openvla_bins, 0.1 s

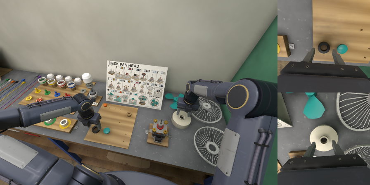R 277 133 754, 0 70 71, 98 15 -14, 56. L -267 203 726, 0 70 71, 98 15 -15, 60. Base. Camera 712, 0 -70 -71

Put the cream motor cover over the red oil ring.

128 133 133 128 128 128 129 128 128 128 128 128 128 138 128 128 128
